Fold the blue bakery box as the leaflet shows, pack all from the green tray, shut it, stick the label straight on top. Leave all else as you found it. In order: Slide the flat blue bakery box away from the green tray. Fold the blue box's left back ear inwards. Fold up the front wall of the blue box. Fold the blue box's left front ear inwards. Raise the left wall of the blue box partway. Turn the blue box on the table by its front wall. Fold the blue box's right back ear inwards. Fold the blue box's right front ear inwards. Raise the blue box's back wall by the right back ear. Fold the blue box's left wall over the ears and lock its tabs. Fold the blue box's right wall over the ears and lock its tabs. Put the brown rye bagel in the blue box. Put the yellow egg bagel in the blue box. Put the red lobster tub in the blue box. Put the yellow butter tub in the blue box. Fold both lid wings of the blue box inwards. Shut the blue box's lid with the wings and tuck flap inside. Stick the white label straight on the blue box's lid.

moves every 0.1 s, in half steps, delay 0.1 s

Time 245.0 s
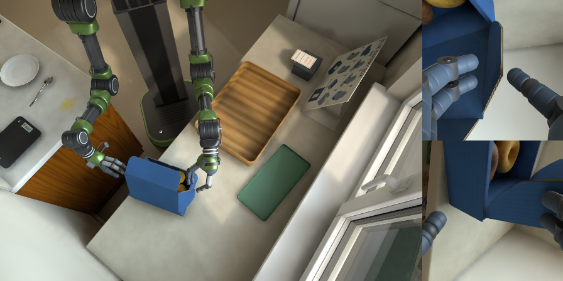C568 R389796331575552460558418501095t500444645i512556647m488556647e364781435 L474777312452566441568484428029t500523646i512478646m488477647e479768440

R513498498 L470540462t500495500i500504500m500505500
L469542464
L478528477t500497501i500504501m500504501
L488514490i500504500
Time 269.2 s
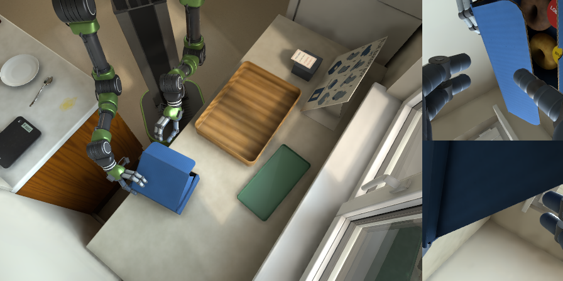C568 R410802315577537449553418521095t500444645i512556647m488556646e369780432 L443777363466541415551584519041t500529645i512471646m488471647e469784479

L606572488537484494500i500501500
L601580478539484495500t500496499i500504499m500504499
Rt500500501 L593586467539484495500t500496500i500504500m500505500
L582586462535484494500i500504500
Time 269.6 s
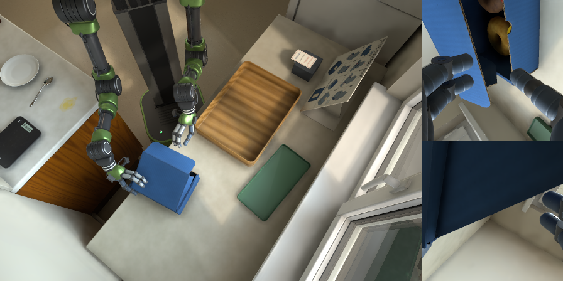C568 R410802315577537449553418520095t500444645i512556647m488556646e369780432 L460789361474559423551576540035t500526645i512474646m488474646e471783474

Rt500499500 L559562472526488495500i500503501
L532534484t500498500i500502500m500502500
Lt500500501i500502500m500501500
Lt500497499m500503499
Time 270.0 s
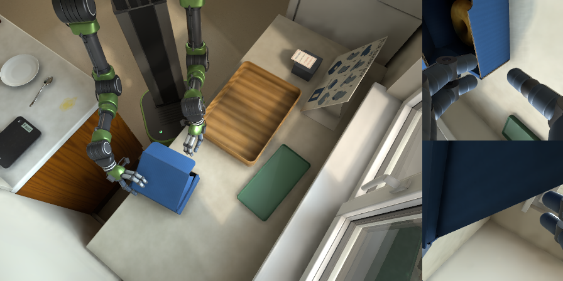C568 R410802315577537449553418520096t500443646i512556647m488556646e369780432 L469800356479569431550568554029t500523645i512477646m488478647e472781466

Lt500501500m500500501
Lm500499500
L500508494494498507500i500499500
L500522479487494517500
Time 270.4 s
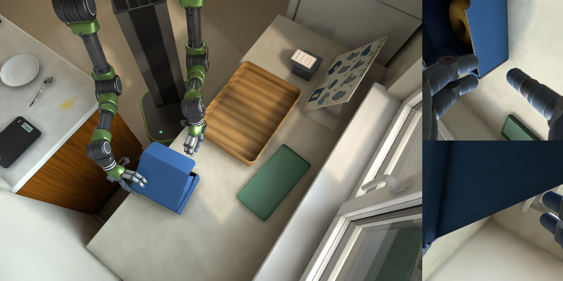C568 R410802315577537449553418520096t500443645i512556647m488556646e369780432 L469800356480569431550568554028t500523645i512478646m488478647e472781466

L502538467479488527500t500502500i500498500m500498500
L502544457475486534500
L500542452476486532500t500502500i500498500m500498500
L493536446477490527500
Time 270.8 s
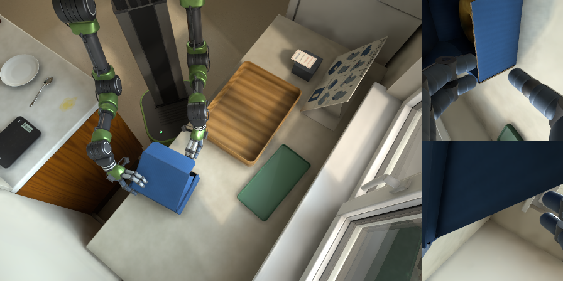C568 R410802315577537449553418520096t500443645i512556647m488556646e369780432 L469805350474558423536580548031t500525645i512476646m488476647e473782468

L486526443487492517500t500502500i500498500m500498500
L483520447496496507500
L484516456508498500500t500502500i500498500m500498500
L489518467518500495500
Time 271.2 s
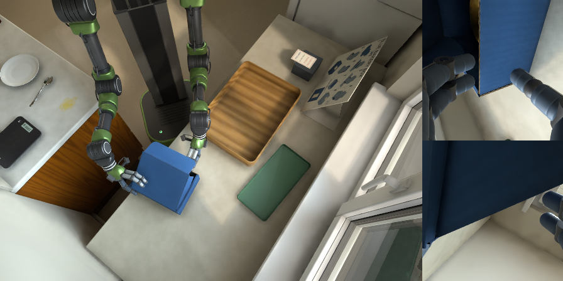C568 R410802315577537449553418520096t500443645i512556647m488556646e369780432 L467810341473550418526586544035t500527645i512474646m488475647e474781465

L494520479528500492500
L499524489533500489500
L502528492533500489500t500499500i500501500m500501500
L506536493533500489500t500495499i500504499m500504499
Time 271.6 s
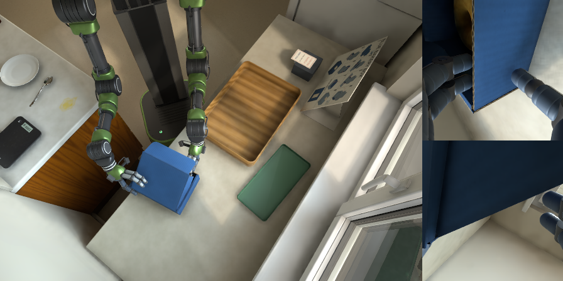C568 R410802315577537449553418520096t500443645i512556647m488556646e369780432 L466814337475563427530577556037t500528645i512473646m488473647e473777455

L510534495533500489500t500500501i500501500m500501500
L511528497533500489500t500497499i500503499m500503499
L510522501533500489500t500498501i500502501m500502501
L506522502531500488500t500495500i500504500m500504500
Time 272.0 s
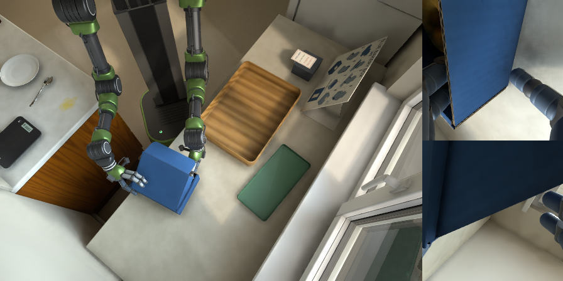C568 R410802315577537449553418520096t500443645i512556647m488556646e369780432 L467820336480577439534564569032t500525645i512476646m488476646e473772445

L499516504526500491500
L489510507
L483504509t500494498i500505499m500505499
L480500513t500499500i500501500m500501500
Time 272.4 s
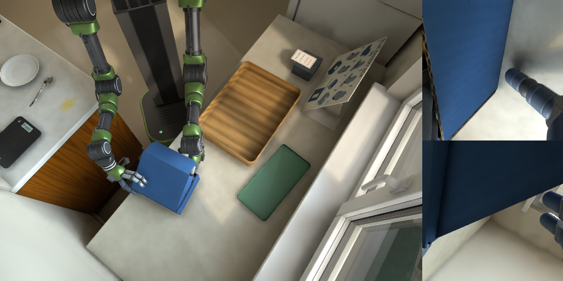C568 R410802315577537449553418520096t500443645i512556647m488556646e369780432 L467823337483585450537552577025t500521645i512479646m488479646e472767438

L478498512t500501500
L477498514t500503501i500499501
L477500514
L477500514
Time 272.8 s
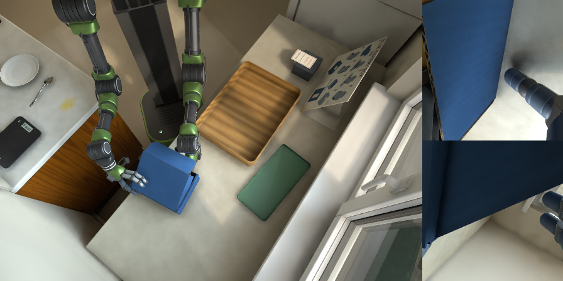C568 R410802315577537449553418520096t500443645i512556647m488556646e369780432 L463823339484585451537552577024t500521645i512480646m488480646e470767439

L484494510495500503500t500502500i500498500m500497500
L498484506486500504500t500502500
L508476502477500508500t500504500i500496500m500496500
L510474501472500508500i500497500
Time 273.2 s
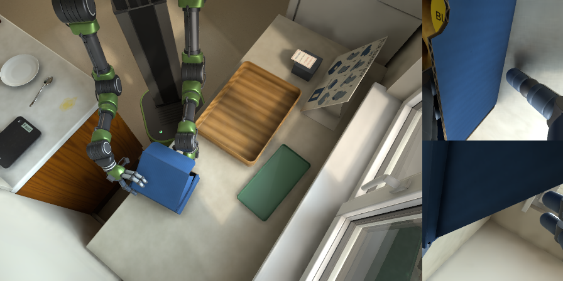C568 R410802315577537449553418520096t500443645i512556647m488556646e369780432 L461822340482583447536555575027t500523645i512478647m488478646e469769442

L506472500470500510500t500504500i500496500m500496500
L504472499470500510500
L504470501470500510500t500502500
L503470503472500510500
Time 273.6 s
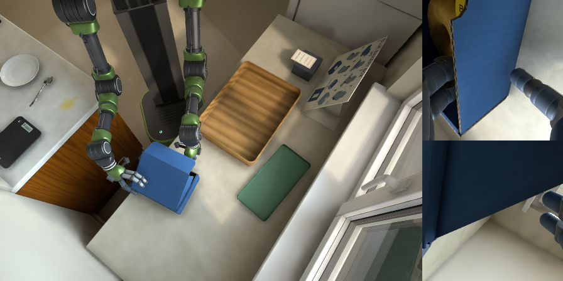C568 R410802315577537449553418520096t500443645i512556647m488556646e369780432 L462818339478572434533569565035t500527645i512474647m488474646e471774449

L505470506470500510500t500501500i500499500
L504470507470500510500
L508472515470500510500
L512474522472500510500
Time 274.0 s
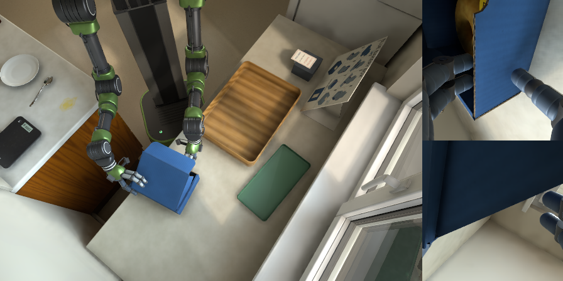C568 R410802315577537449553418520096t500443645i512556647m488556646e369780432 L462813339475559424529580552037t500528645i512473647m488474646e472778457

L521474540477500508500
L530472559484500506500t500499500
L540464577491500503500t500501500m500499500
L545456587
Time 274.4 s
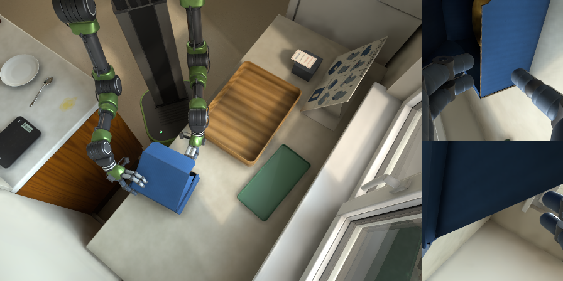C568 R410802315577537449553418520096t500443645i512556647m488556646e369780432 L466808346472548417525587542037t500528645i512473647m488474646e473782468

L538456576t500501500
L525470549
hold
hold
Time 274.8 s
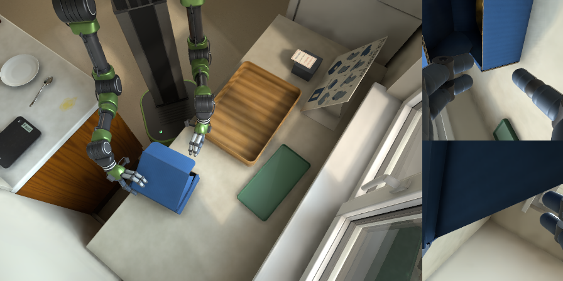C568 R410802315577537449553418520096t500443645i512556647m488556646e369780432 L472802357472547416525588541038t500528645i512473647m488473646e474784478

hold
hold
L483460507493514496500
L467422513486526490500
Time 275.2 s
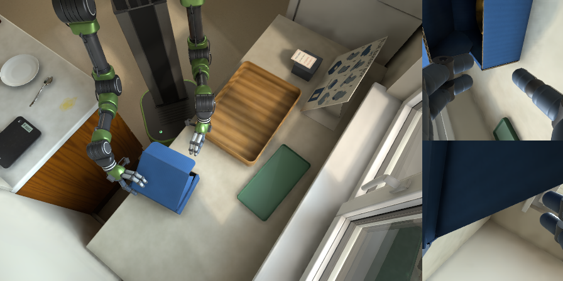C568 R410802315577537449553418520096t500443645i512556647m488556646e369780432 L472802357472547417525588541038t500528645i512473647m488473646e474784479

L454398515482538484500
L450396512480540484500
L449404510480542484500
L450414508478542483500i500499500
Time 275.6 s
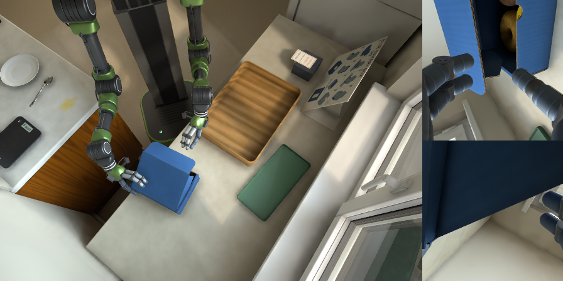C568 R410802315577537449553418520096t500443645i512556647m488556646e369780432 L464786359459542419539588526038t500528645i512473647m488473646e474784478

L448426507478542483500
L448438507480542484500
L450450508480542484500
L450458508480542484500
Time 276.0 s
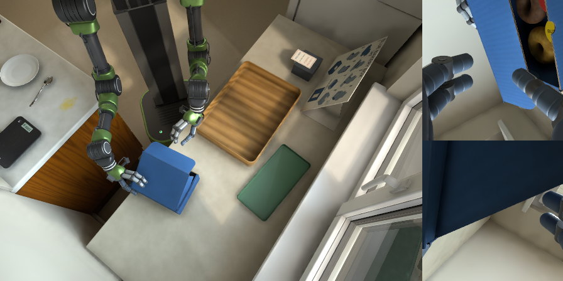C568 R410802315577537449553418520096t500443645i512556647m488556646e369780432 L455774360444538426551586505039t500528645i512473647m488473646e474783474

L448472507478542483500
L448482507478542483500
L448494507480542484500
L448502507480542484500
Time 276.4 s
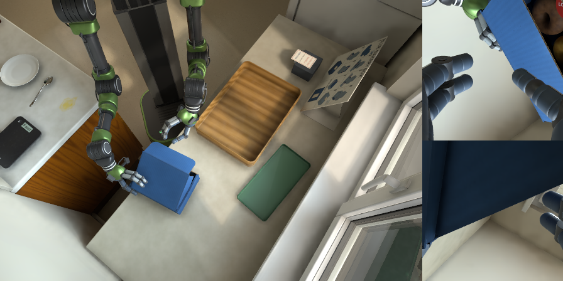C568 R410802315577537449553418520096t500443645i512556647m488556646e369780432 L447770361431536437558579482039t500528645i512473647m488473646e473783472

R501500504498500501500 L448514505480542484500
R500500506494500505500 L448524505480540484500
R502500509492498506500 L453536503481536486500
R501500511492498506500 L461544499484530489500
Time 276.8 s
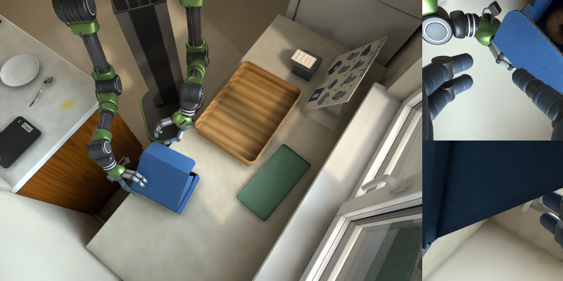C568 R410802315577537448554419522096t500443645i512556647m488556646e369781433 L438772362421537450558571460039t500528645i512473647m488473646e472783471

R501502511492498506500 L469552491490520493500
R502502509492498506500 L479554485
R502502509492498506500 L483554480
R502500509490498505500 L486552477
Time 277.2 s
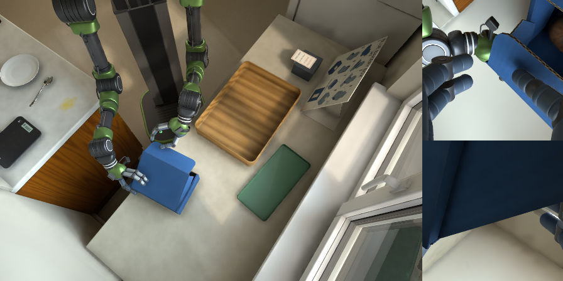C568 R410803316576538448556422526096t500443645i512556647m488556646e369781435 L432781360418537457556566450038t500528645i512473647m488473646e472783472

R501502511490498505500 L485548475t500501500
R499502510492498506500 L485542473
Rt500501500 L487530480
R501500504497500503500 Lt500503501
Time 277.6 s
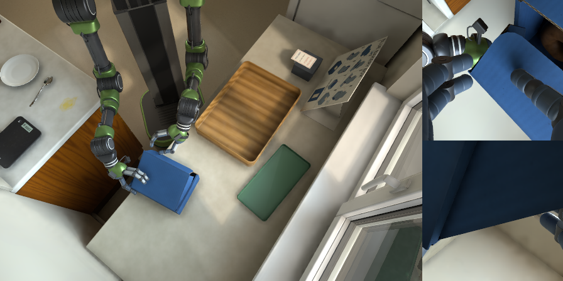C568 R410803317576537447559425531096t500443645i512556647m488556646e369782438 L430789356418537457556566449037t500527645i512473647m488473646e471782471

hold
Lt500504501
Lt500504501
Lt500505501
R500500506498500501500 L499508502
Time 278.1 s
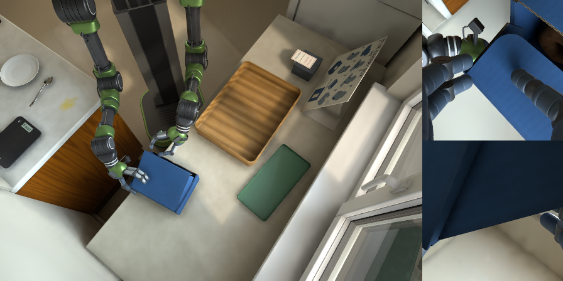C568 R410803317576538446559426532096t500443645i512556647m488556646e369782438 L430790355418537457556565449037t500527645i512473647m488473646e471782470

R498504512489498507500 L503522505500502500500
R499506516481496513500 L504536507500504500500
R501508519478492516500 L506544508t500505502
R503510518476490518500 L508538515
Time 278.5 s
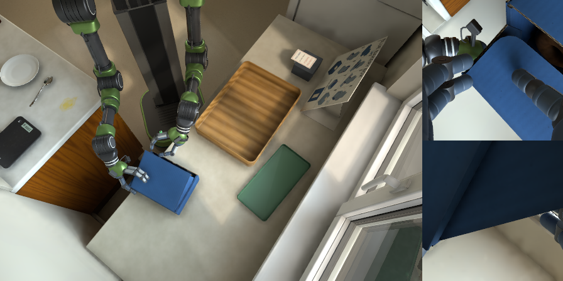C568 R410804318575537446561430537096t500443645i512556647m488556646e369783440 L430793355417538458556565449039t500528645i512473647m488473646e471782471

R504512516476490518500 L515524525
R502512515476490516500 L521504534
R502512515478490516500i500499500 L529484536t500502500
R502514515478488518500 L533470531t500500499
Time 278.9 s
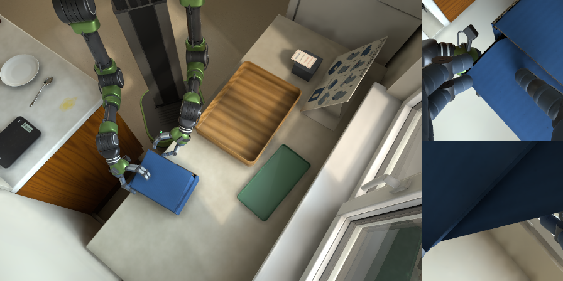C568 R410805320575537445565442549096t500443645i512557647m488556646e369784445 L432798358417538459555566449042t500532647i512473647m488473646e472783475

R500512513478488518500i500497500 L534466525t500497499
R500514513478488516500 L535464517
R498514512479490515500i500497500 L534466510
R499514510484492512500i500497500 L539466503
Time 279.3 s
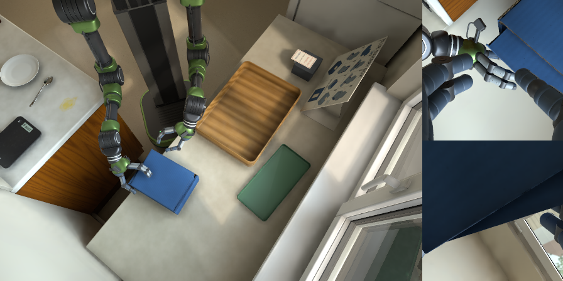C568 R411807322575537445566454559096t500443645i512557646m488556646e369784449 L437793362417538458555565449041t500531646i512473647m488473646e473784478

R498512508489494509500 L545466497
R498510506 L550468492
R499510504 L553470489
R499510504 L544476492
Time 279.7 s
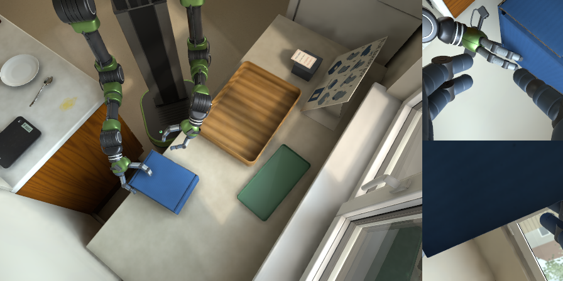C568 R411809323575537445566462564095t500443645i512556646m488556646e368785451 L444788362417538458555565449040t500530646i512473647m488473646e474784476

Ri500497501 L529484494
hold
hold
hold
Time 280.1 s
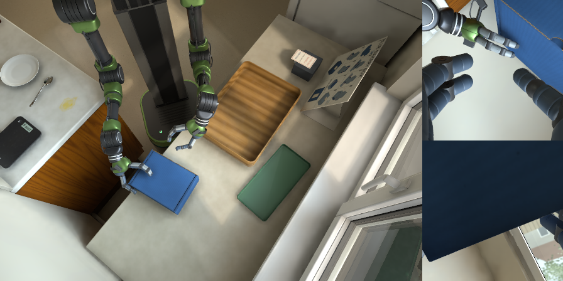C568 R411810323575537445566462565095t500443645i512556646m488556646e368785451 L450785361417537459555566449040t500530646i512473647m488473646e475783473

R499504502 E502500
E518500
E544500
E566500
E570500
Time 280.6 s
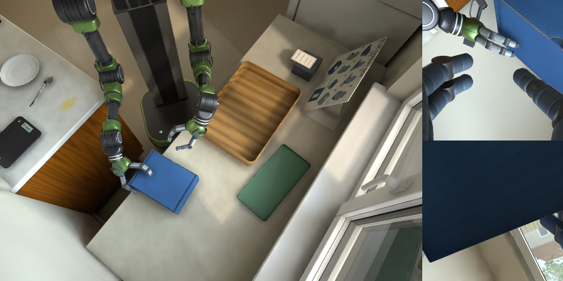C568 R411810323575537445566462565095t500443645i512556647m488556646e368785451 L450785361417538459555566449040t500530646i512473647m488473646e475783473

E552500
hold
hold
hold
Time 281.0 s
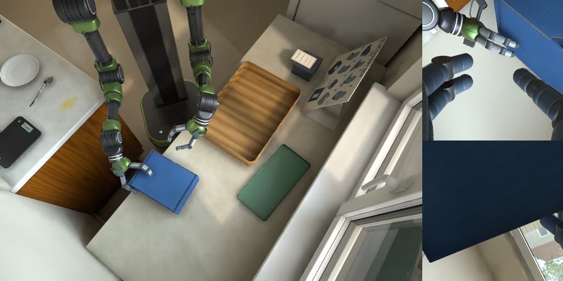C568 R411810323575537445566462565095t500443645i512556647m488556646e368785451 L450785361417538459555566449040t500530646i512473647m488473646e475783473

hold
hold
hold
R493462495500502500500 L530488526502486504500t500499500
R489422487503504500500t500503500i500495500m500496500 L562476551507470507500
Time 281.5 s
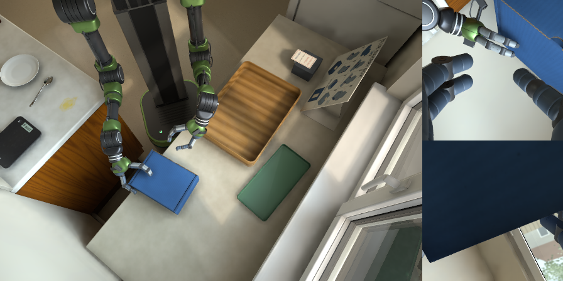C568 R411810323575537445566462565095t500443645i512556647m488556646e368785451 L450785361417537458555566449040t500530646i512473647m488473646e475783473

R490396490510512493500t500504500i500498500 L586470569509458511500
R492396501520520485500t500508501i500496500m500494501 L594470575509454511500t500498499i500501500
R494408508527526480500t500503500m500496500 L597474577511454513500m500501500
R495420511531528478500t500502500i500498500 L601478579510454514500m500501500
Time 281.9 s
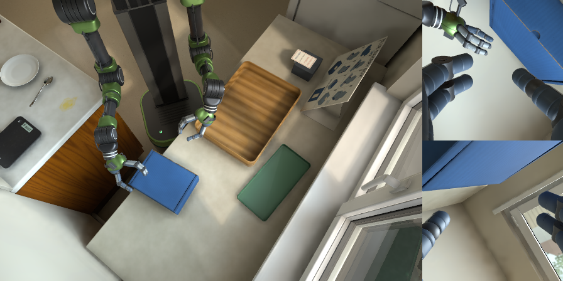C568 R409795322573538442569455557086t500449646i512552647m488551647e369784448 L464780371426535442561571465038t500528646i512473647m488473646e475785483

R495430511533528477500t500505500i500496500m500495500 L601482582510454514500
R495440511535530476500t500504500i500496500m500495500 L603484586508454513500i500501500
R495450511535530476500t500505500i500496500m500495500 L604486589508454513500t500497499i500503499m500502499
R495458511532530476500t500504500i500492500m500495500 L604488592505454513500t500501500i500501500m500500501
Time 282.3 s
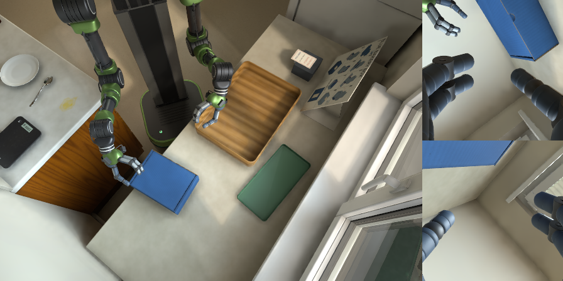C568 R408784323568540438569436535077t500453646i512548647m488546647e370783443 L481777384441534427562577485036t500527645i512474647m488474646e472785495

R495470511532528476500t500505500i500495500m500495500 L604492596505456513500t500497500i500503500m500503500
R495478511532528476500t500508500i500492500m500495500 L602496598505456513500t500502501i500499500m500499500
R496490509535528476500t500505500i500495500m500495500 L601498599507458515500t500497500i500503499m500502499
R497500510533528477500t500508500i500492500m500491500 L598500600507458515500t500501500i500501500m500501500
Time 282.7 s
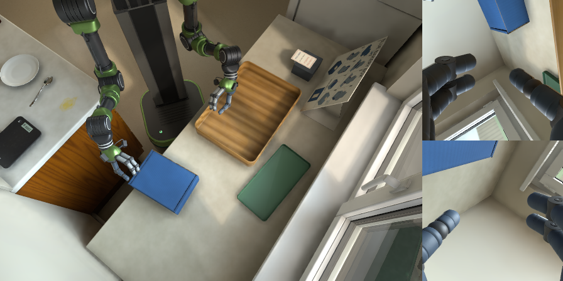C568 R407779325563542434563423511065t500459646i512541647m488541647e371782439 L499776399459532415557582503034t500526645i512475646m488475646e465785504

R496510509533530477500t500505500i500495500m500495500 L597502601506460516500i500500501m500500501
R496520512533530477500t500505500i500492500m500492500 L596504603507460517500t500501500i500499500m500499500
R495530511533530477500t500505500 L595506605507462517500i500499500m500500501
R495538511533528477500t500505500i500491500m500491500 L594510606507462517500t500501501i500501500m500501500
